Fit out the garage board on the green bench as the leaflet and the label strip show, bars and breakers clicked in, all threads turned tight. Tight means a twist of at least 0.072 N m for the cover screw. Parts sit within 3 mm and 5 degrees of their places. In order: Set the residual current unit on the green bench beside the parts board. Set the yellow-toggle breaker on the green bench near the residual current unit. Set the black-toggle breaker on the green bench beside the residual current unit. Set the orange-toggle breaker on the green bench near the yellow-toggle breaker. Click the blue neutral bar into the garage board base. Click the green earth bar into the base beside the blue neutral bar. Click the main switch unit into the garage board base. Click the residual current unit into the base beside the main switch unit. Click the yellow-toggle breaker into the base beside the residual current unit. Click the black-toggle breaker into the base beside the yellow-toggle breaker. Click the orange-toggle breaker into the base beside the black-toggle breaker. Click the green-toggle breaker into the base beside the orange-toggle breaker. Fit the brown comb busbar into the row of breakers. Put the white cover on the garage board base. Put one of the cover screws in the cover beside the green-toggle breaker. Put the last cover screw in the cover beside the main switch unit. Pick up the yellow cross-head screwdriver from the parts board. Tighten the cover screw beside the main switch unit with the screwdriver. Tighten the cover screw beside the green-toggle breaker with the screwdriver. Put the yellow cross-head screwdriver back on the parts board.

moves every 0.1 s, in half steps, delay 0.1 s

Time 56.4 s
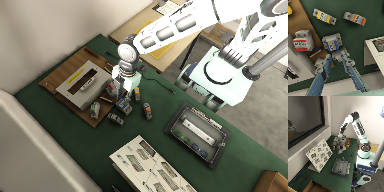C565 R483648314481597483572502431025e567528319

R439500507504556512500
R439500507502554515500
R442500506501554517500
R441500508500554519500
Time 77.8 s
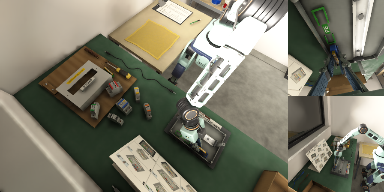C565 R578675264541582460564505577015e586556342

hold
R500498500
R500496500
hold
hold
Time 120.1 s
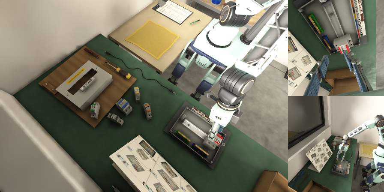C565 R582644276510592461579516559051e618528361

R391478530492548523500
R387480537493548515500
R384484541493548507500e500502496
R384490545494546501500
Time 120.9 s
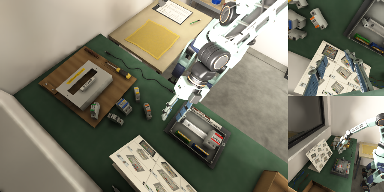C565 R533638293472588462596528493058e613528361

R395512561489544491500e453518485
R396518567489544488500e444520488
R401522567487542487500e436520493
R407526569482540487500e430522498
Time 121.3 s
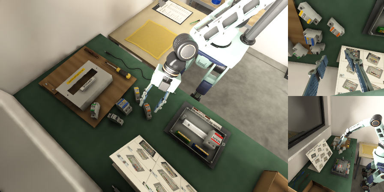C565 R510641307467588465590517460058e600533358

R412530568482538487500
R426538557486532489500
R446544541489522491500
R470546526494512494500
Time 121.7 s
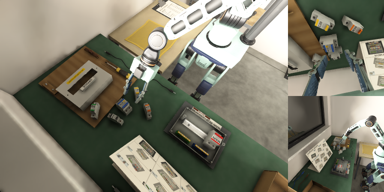C565 R493649321467587463578503437058e586539358

R488542511497506498500
R499526502
hold
hold
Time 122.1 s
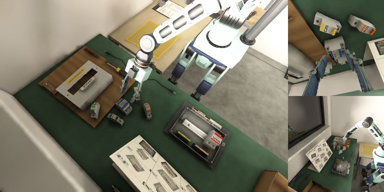C565 R490656323467587462575500434058e582541358

hold
hold
R489516488500502500500
R479534477
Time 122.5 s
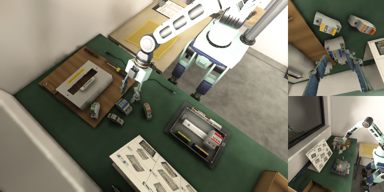C565 R489657322466586463574500433058e581542357

R476548475500502500500
R479548477500502500500e477542473
R483540482
R488530485
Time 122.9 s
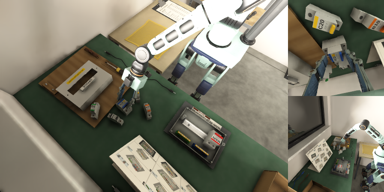C565 R485666318467587463574500432058e577549353

R494516494
hold
hold
hold
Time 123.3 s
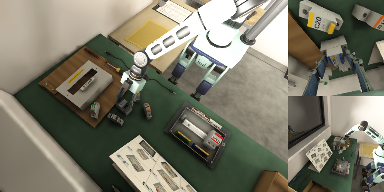C565 R484669316466587463574500432058e575552351

hold
R500500500500500500460
R500500500500500500460
R500500500500500500460
R500500500500500500460
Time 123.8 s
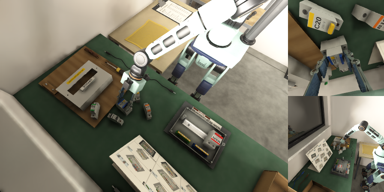C565 R484669316466587463574500432043e575552351

R500500500500500500490
R500500500500500500490
R500500500500500500490
hold
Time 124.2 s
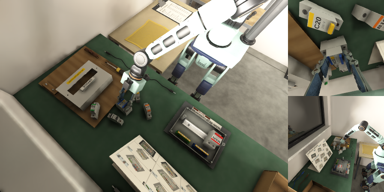C565 R484669316466587463574500432043e575552351

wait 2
R500476500
R500448500
R500418500
R500406500
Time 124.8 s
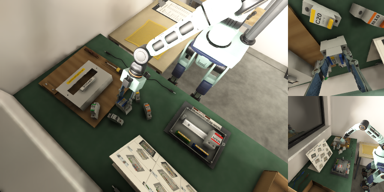C565 R484660316466587463574500432043e578548353

R500402500e539464510
R506404499502498501500e540468508
R524414492506490506500e548462514
R549428482508480510500e558458517
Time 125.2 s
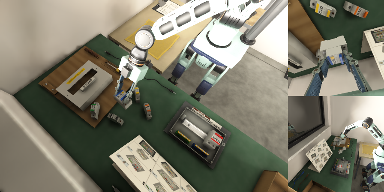C565 R486639316466587464576502435043e588540356

R582446471513466513500e571454519
R603462464520456517500
R616474459522452518500
R621480458520450517500
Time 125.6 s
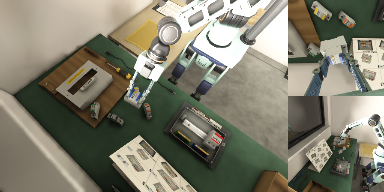C565 R504631310466587465588517456043e600532359

R620484460516448515500
R621488458516448512500e557474536
R621494458514448509500e546480532
R621500458511448505500e532484532
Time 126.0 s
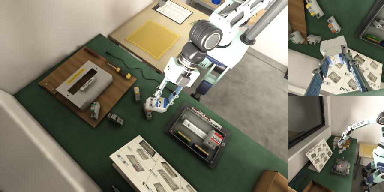C565 R530627301469588463595531495043e615524368

R621506458511446498500
R617510460511446490500
R609512462508448484500
R600516466506450475500
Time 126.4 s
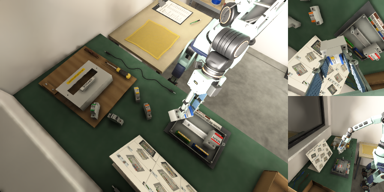C565 R559630291491592462588525539043e618522373

R593518469503452469500
R587520470500452467500e471524456
R582524471496456469500
R571532474494462472500
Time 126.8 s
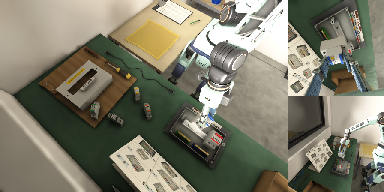C565 R578634285524591466572507569043e613526364

R548548483496474481500
R527566491497486486500
R510574495
R501576498
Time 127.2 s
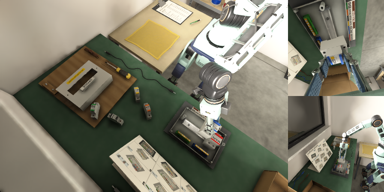C565 R585648282538587468563501578043e607533355

R500564500500500500500
R499550502e493524474
R499528502
hold
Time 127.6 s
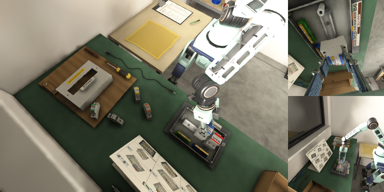C565 R585659282538587468563501578043e604538350

hold
hold
R511510490
R521520482502500501500
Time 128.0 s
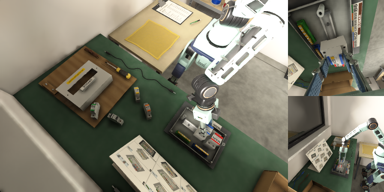C565 R586660281538587468563501578043e604539349

R521522482
R512516489
R504514498
R500514500
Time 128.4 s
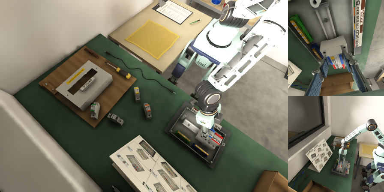C565 R589664279538587469563501578043e605541347

hold
hold
hold
R501508498
R502514497502502501500
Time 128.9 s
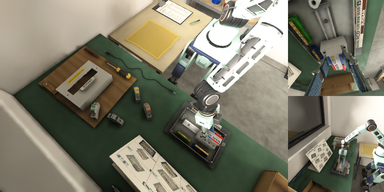C565 R589665279538587469563501578043e605542346

R504522498
R505528496501500503500
R506536494502500504500
R506540494
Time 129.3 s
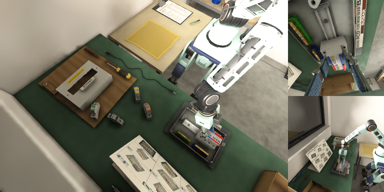C565 R589666279538587469563500577043e605542346

hold
R506538494
R505528496
R502518497502500501500
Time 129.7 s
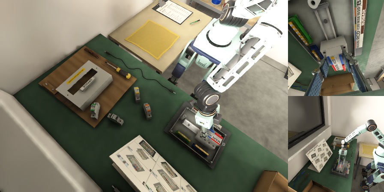C565 R589666279538587469563501577043e605542346

R501506498
R500496500500500500500
R500494500e507498500
hold
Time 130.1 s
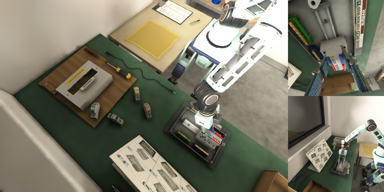C565 R589666279538587469563500577043e604542347

hold
R500498500500500500510
R500498500500500500508
R500500500
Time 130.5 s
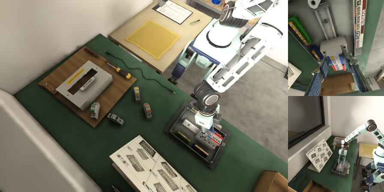C565 R589665279538587468563501577051e605542346

hold
hold
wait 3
R500476500
R499448502
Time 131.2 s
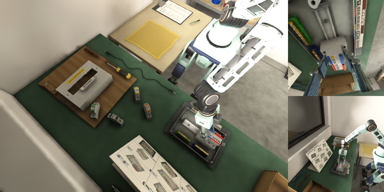C565 R589665279538587468563500577051e605542346

R496424502501502503500
R490414505500504507500
R475410510500510519500
R455410519500516531500e552444571
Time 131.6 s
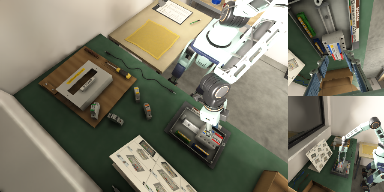C565 R588651279535588468565502576051e609534354

R437410529497524538500e555444582
R423416536495532542506e547450586
R407434546498542534500
R398454554497550524500
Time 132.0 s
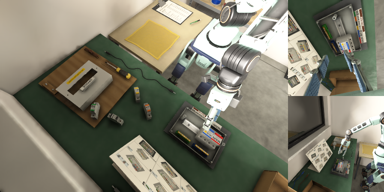C565 R573629286501592461576525561053e620521375

R395478557494554513500
R398494561492554505500
R408508560492556497500e499502497
R419518558493556493500e501506484
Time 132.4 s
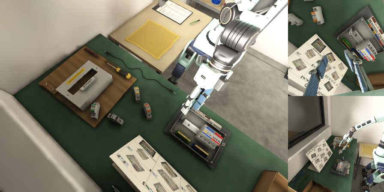C565 R553625297480590461589533530057e620519380

R433524550492554490500e495508478
R437528550491554487500e490510475
R443530549490554486500e489512472
R448530548489554488500
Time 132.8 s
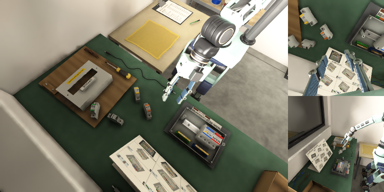C565 R538629309472589465596526489057e619520376

R452530546490554489500
R453530544493556489500
R457528542495554490500
R463528540494554491500
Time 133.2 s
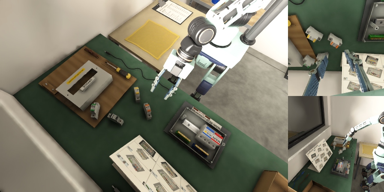C565 R525637320467590472582514445057e616525367

R465528540493556493500e503530450
R465528540494556494500e504534446
R467526538493556496500e503536447
R465528540492554497500e499538450
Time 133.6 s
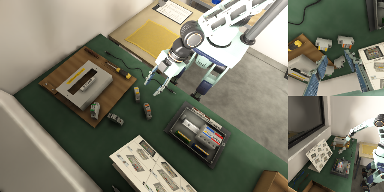C565 R518643329462591483554506416057e616532356

R469532537492550497500
R474538531494544498500
R484544518497528501500
R492544509499512502500
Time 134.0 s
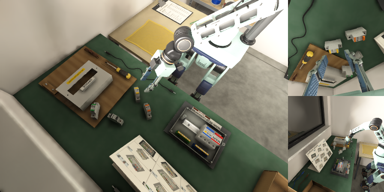C565 R512649336459591491524501403057e614538349

R498526503
hold
hold
hold
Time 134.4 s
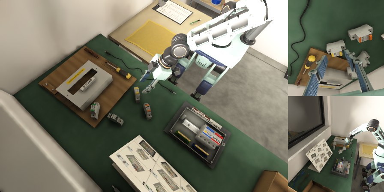C565 R511655337458591492518500402057e611541346

R489520498500502500500
R480540494
R472552492
R475550494e460532482
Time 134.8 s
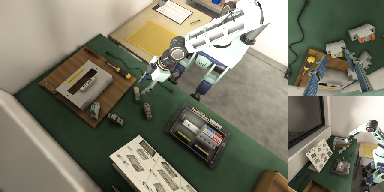C565 R508661336458591493517500402057e606544344

R482542495
R488532497
R491516499
hold
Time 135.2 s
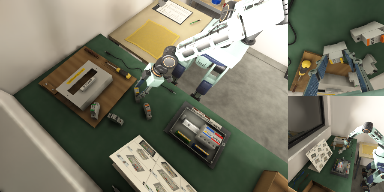C565 R504669335458591493517500402057e600549341

hold
R502500501500500500460
R500500500500500500460
R500500500500500500460
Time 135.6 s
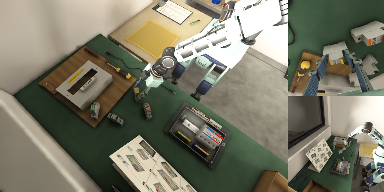C565 R504669335458591493518500402049e600549342

R500500500500500500460
R500500500500500500490
R500500500500500500490
R500500500500500500490
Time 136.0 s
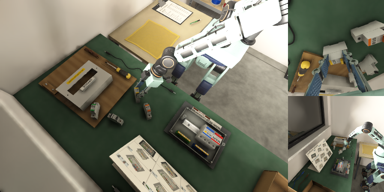C565 R504669335458591493518500402043e600549342

hold
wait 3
R500476500
R500450500
R500426500
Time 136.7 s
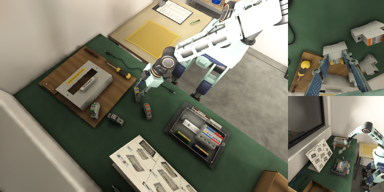C565 R504666335458591493518500402043e603547342

R500414500
R500406500e545478512
R503410499500498500500
R512416489500488500500
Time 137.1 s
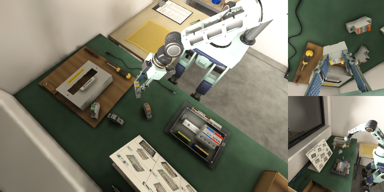C565 R504647335458591492518500402043e611541346

R523426479503476499500
R536448466504462500500
R547470456503452502500
R552482452502446504500e515460552
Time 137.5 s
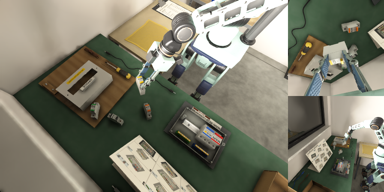C565 R510633329461591485539502408043e617532356

R554482451502444504500
R557486451504446505500
R558486454505446508500
R558488456506448509500
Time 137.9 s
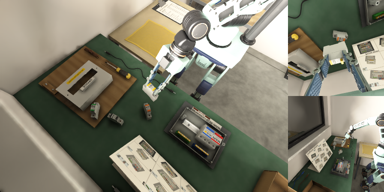C565 R521630320465590474569506428043e619526364

R558490456506448509500
R552494462506454509500
R544498468506462509500e510492518
R532500480504474505500
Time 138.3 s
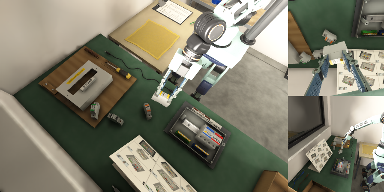C565 R534628310470589466591516462043e621521374

R520500487502484504500
R513498491502488504500
R516498489503488502500
R528500482505478503500
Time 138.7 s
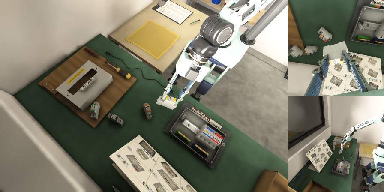C565 R538628308472589464594519473043e621521375

R541502476507468504500
R551504471508458505500
R559504466511452502500
R562508466511448498500
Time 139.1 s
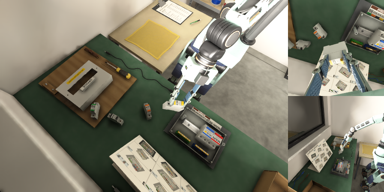C565 R547629303477590463597523496043e621520376

R562510468510446492500
R560512472509448486500e484512473
R559514474506448483500e480516464
R559516474503448481500
